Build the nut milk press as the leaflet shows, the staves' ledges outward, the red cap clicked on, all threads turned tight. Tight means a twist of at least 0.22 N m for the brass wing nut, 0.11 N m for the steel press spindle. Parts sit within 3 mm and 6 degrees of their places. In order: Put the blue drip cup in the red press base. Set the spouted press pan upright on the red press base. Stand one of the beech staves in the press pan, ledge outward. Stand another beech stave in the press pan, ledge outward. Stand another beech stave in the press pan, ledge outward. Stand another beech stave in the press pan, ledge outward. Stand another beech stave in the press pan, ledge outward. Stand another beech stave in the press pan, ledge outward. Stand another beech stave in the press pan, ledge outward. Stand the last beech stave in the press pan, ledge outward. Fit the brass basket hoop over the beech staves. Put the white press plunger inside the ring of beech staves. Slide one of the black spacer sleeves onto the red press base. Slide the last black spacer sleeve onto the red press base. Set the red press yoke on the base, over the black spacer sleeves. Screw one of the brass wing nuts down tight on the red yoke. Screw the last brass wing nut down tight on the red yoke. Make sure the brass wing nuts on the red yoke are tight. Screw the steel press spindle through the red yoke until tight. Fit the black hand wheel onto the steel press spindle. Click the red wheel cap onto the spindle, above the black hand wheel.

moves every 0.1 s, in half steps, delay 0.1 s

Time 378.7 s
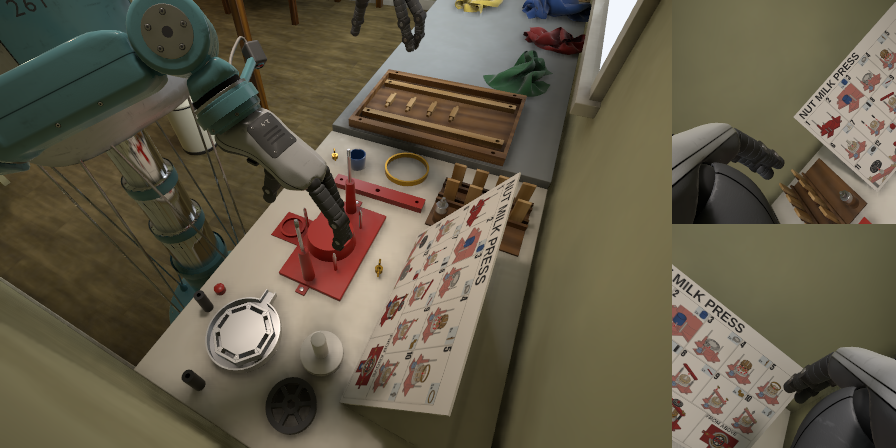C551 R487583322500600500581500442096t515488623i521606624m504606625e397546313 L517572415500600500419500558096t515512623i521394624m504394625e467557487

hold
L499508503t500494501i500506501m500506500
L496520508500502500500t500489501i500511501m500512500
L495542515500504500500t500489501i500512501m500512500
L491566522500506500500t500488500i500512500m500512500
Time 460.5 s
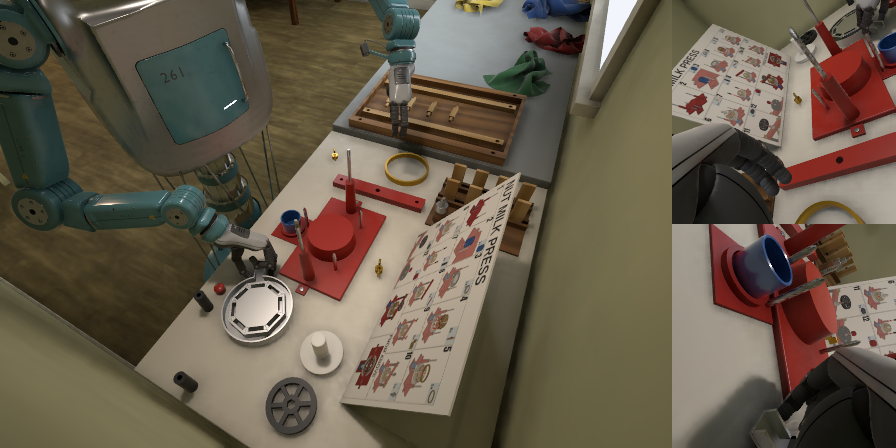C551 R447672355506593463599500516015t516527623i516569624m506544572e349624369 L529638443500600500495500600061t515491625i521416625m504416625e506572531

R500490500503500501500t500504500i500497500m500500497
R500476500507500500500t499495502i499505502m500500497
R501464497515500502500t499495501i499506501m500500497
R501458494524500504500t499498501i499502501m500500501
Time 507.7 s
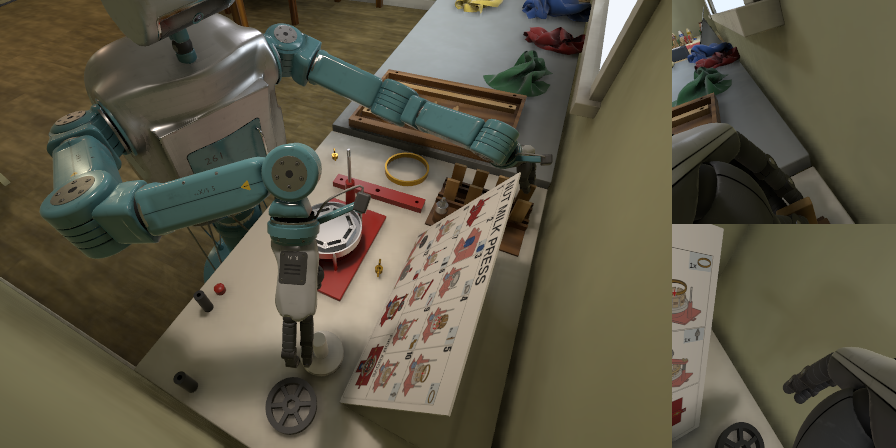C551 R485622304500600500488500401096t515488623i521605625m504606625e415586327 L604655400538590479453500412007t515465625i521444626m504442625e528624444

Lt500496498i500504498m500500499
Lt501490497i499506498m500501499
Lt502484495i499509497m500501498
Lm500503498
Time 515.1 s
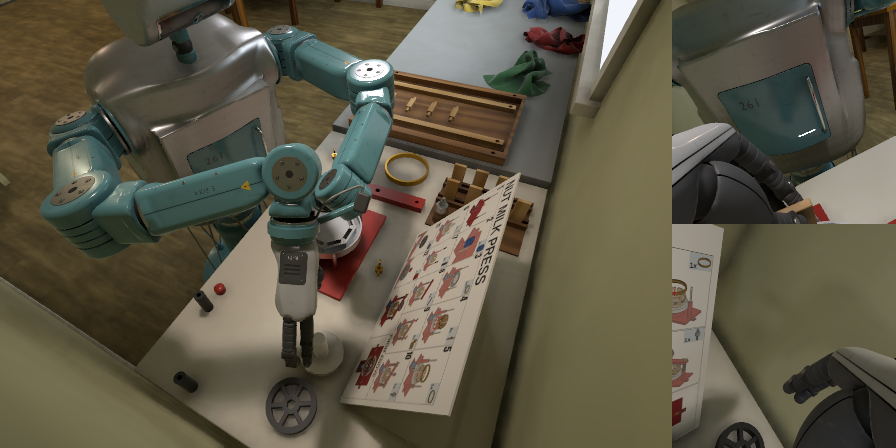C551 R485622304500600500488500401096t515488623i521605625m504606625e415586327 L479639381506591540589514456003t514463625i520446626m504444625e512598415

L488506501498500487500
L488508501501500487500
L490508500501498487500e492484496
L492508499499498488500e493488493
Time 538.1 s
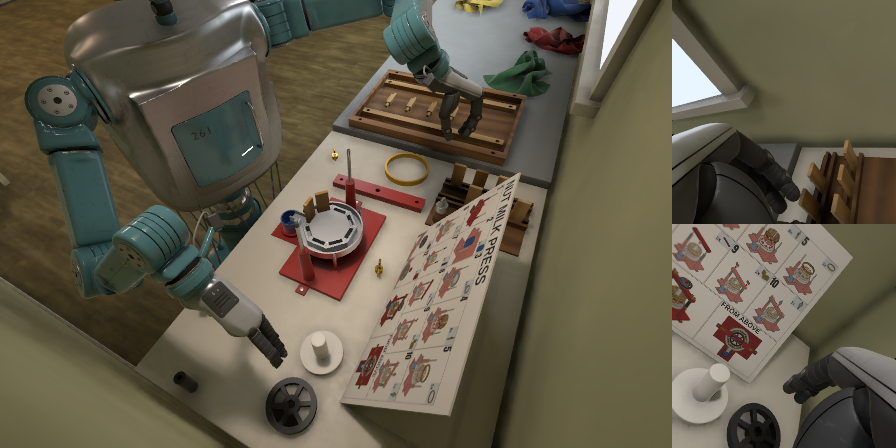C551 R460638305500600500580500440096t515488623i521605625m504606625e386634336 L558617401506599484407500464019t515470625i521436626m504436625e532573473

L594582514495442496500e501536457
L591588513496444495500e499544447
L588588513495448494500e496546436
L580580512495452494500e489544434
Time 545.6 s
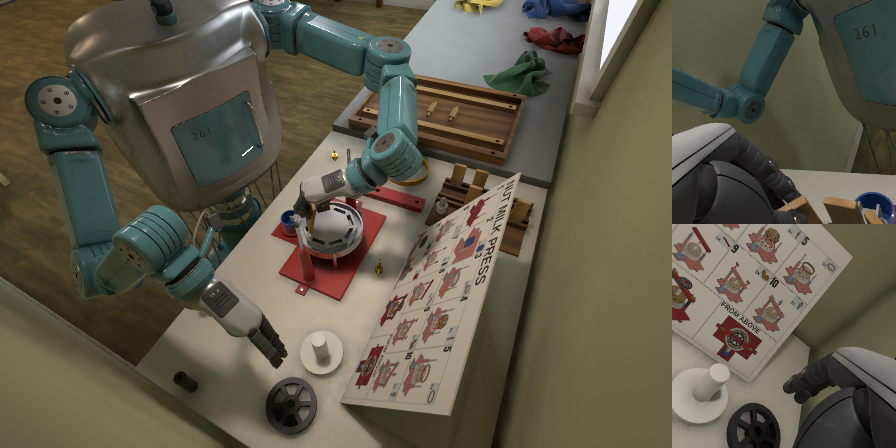C551 R460638305500600500580500440096t515488623i521605625m504606625e386634336 L480637372471592525593521530003t515462625i521445626m504443625e521596435

L500500500
hold
hold
hold
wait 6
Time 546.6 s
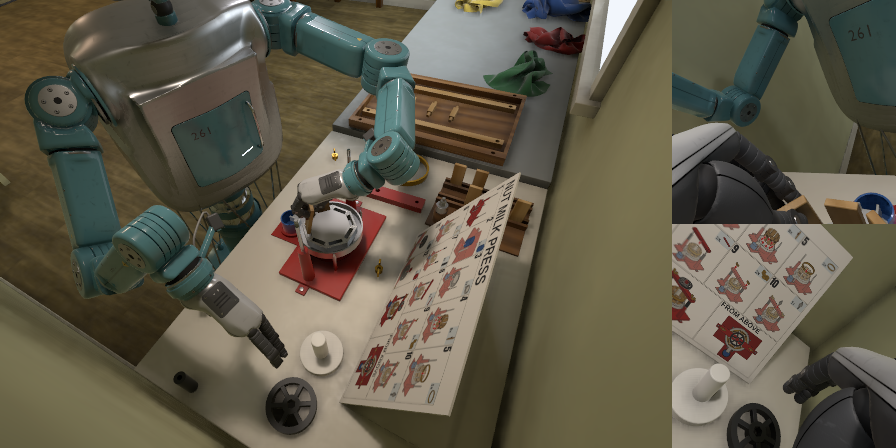C551 R460638305500600500580500440096t515488623i521605625m504606625e386634336 L479637372471592525593521529003t515462625i521445626m504443625e520596434

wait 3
L500502500
L502504499503498500500
L502506499503494500500
L502506499504494502500
L502506499
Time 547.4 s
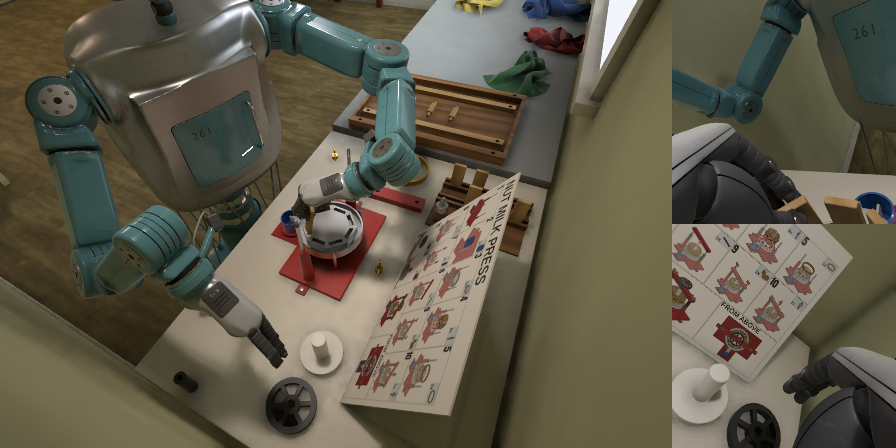C551 R460638305500600500580500440096t515488623i521605625m504606625e386634336 L480638372470592526593521531003t515462625i521445626m504443625e520597434

L500506497e499494498
L500504497500498497500e500492497
L500502497501498494500
L496504498501500492500
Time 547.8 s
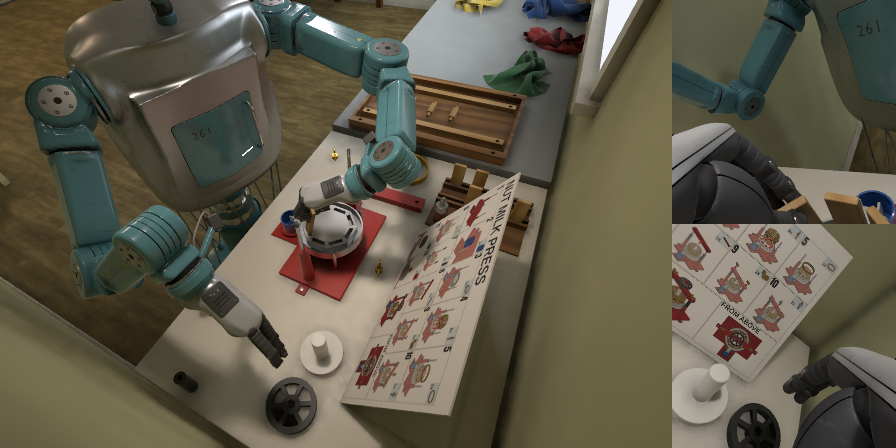C551 R460638305500600500580500440096t515488623i521605625m504606625e386634336 L480639372470592527592520533003t515462625i521445626m504443625e520596434

L490504500502500489500
L487504499501500484500
L488504501499500486500
L488506501498500487500
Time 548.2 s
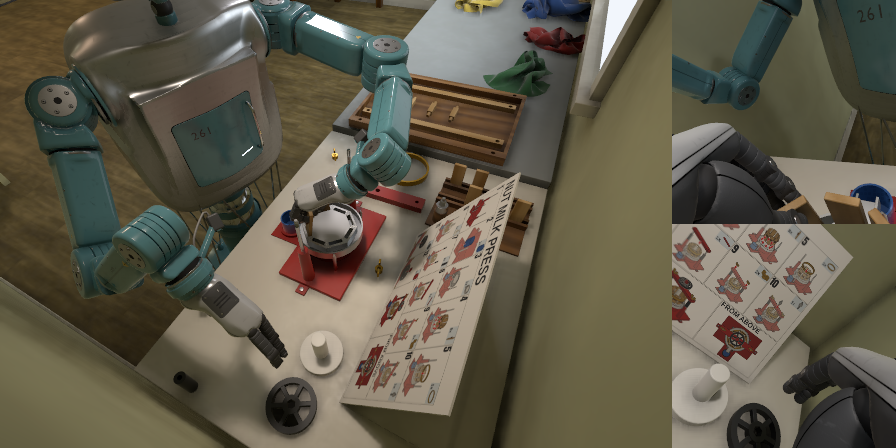C551 R460638305500600500580500440096t515488623i521605625m504606625e386634336 L478640371479594528594511533003t515462625i521445626m504443625e520595433

L490506503496498488500
L491506504496498488500
L492508503497498490500
L496510501
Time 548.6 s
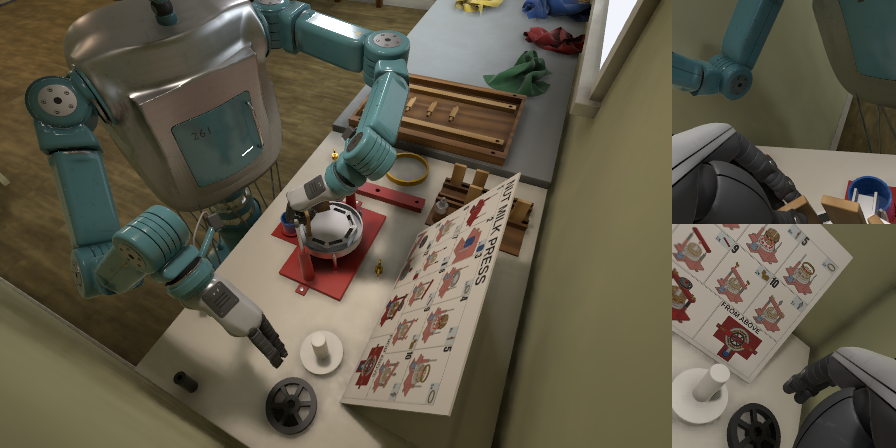C551 R460638305500600500580500440096t515488623i521605625m504606625e386634336 L476642372488596525594503534003t515462625i521445626m504443625e521592434

L497512502499498496500
L498510501
L498508501499500498500
hold
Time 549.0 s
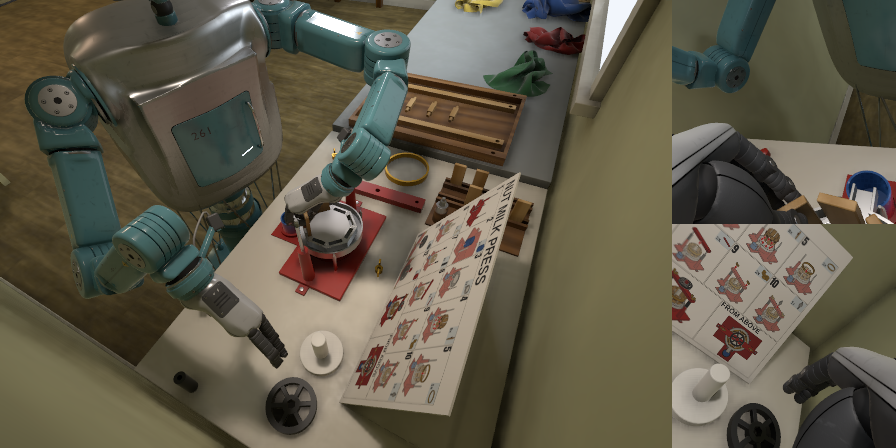C551 R460638305500600500580500440096t515488623i521605625m504606625e386634336 L476644372490596525594501535003t515462625i521445626m504443625e521592434

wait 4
Lt501489496i500510496m500503499
Lt500495499i500504499m500501500
Lt500501500i500499500m500499500
Li499498500
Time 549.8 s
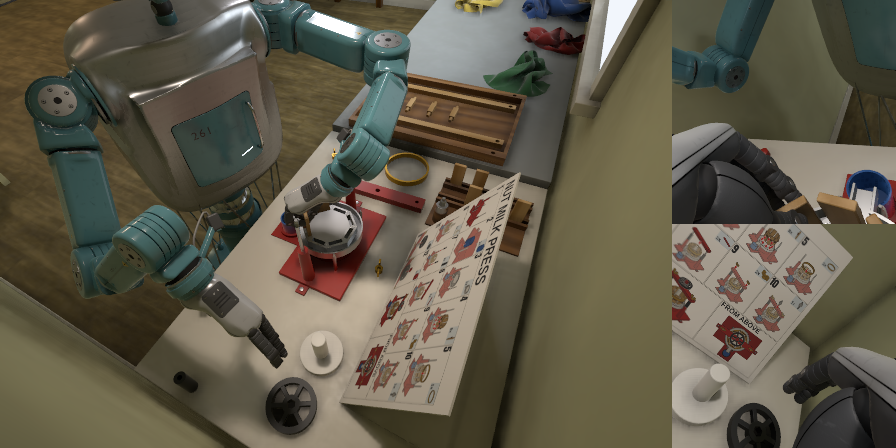C551 R460638305500600500580500440096t515488623i521605625m504606625e386634336 L476644372490596524594501535004t515463625i521445626m504443625e521593434

Lt500501500i499498500m500498500
Lt500502500i500498500m500497500
Lt500504500i500495500m500495500
Lt500506499i500493499m500494500
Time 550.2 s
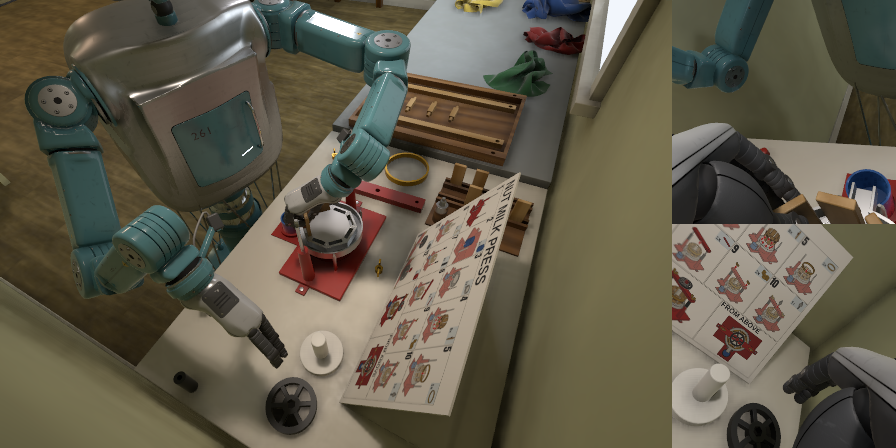C551 R460638305500600500580500440096t515488623i521605625m504606625e386634336 L476644372490596524594501535008t515465625i521442626m504441625e521593434

Lm500497500
Li500497500
hold
hold
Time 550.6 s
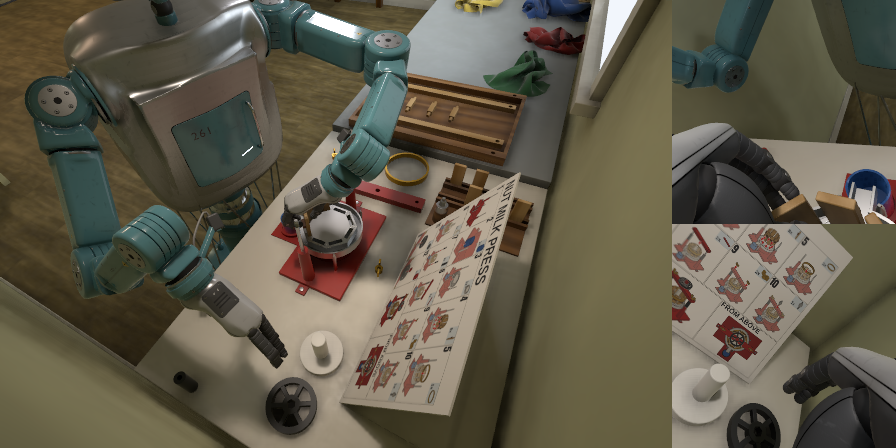C551 R460638305500600500580500440096t515488623i521605625m504606625e386634336 L476644372490596524594501535019t515470624i521435626m504436625e521593434

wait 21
L501492502
L507480503499498498500
L519464506496496498500e512474516
L535454511496492498500e519468530
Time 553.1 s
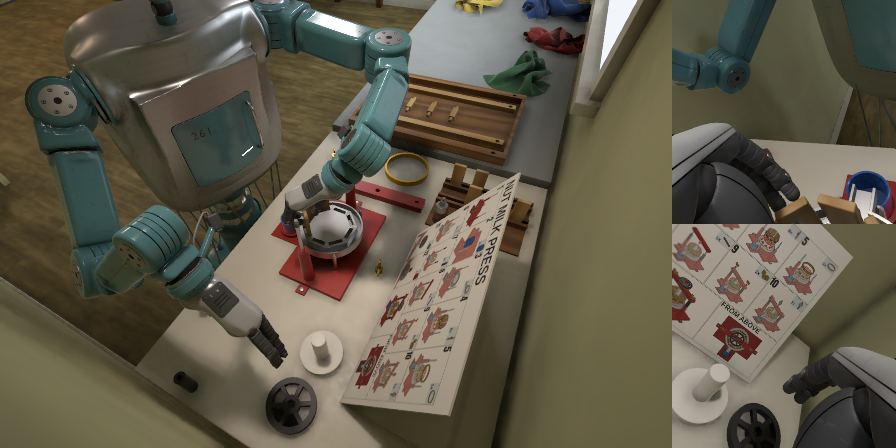C551 R460638305500600500580500440096t515488623i521605625m504606625e386634336 L477641373490597524594501535019t515470624i521436626m504436625e521592435

L560448518493486497500e528470549
L582450525489482495500e532474565
L598460530487480492500e532478578
L608476533487476492500e528486583
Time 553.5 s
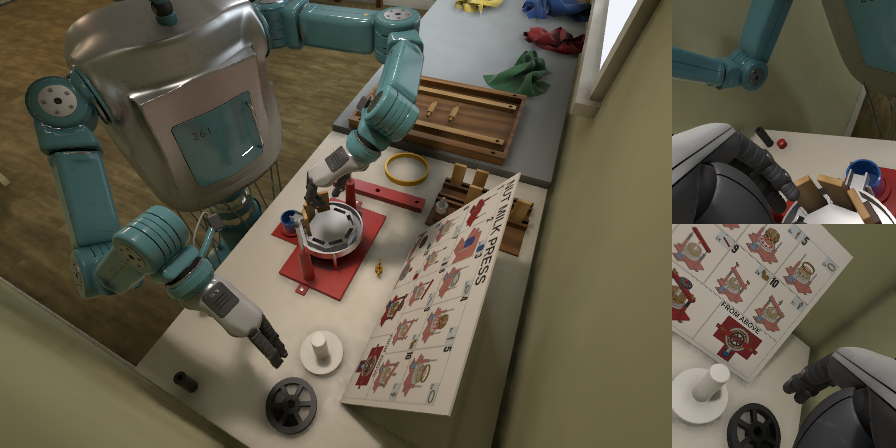C551 R460637305500600500580500440096t515488623i521605625m504606625e386634336 L494630377492599515588501547019t515470624i521436626m504436625e529584449

L616488535486474491500e524494584
L617496536486476491500e517500579
L617500536486476488500e511502571
L616502535486474488500e508502563
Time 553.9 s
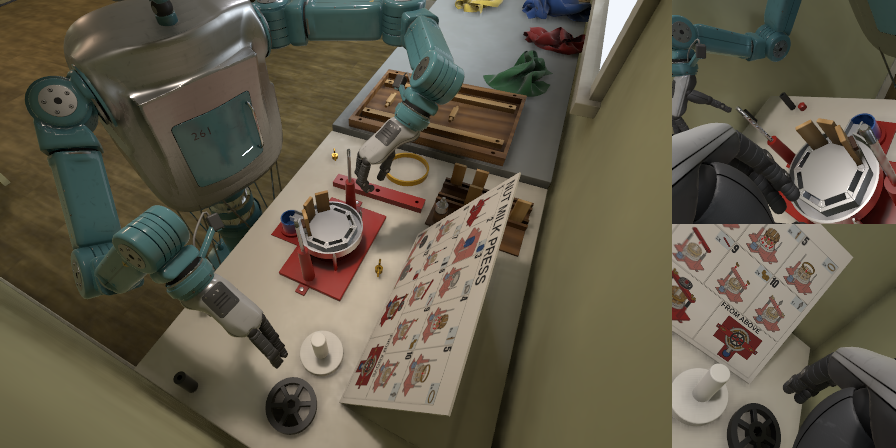C551 R460638305500600500580500440096t515488623i521605625m504606625e386634336 L516629384496600504580501561019t515470624i521436626m504436625e532584462

L615508533488474487500e504504556
L613516534489476488500e501508549
L611528534489476488500e501512539
L607540532491476487500e499516533
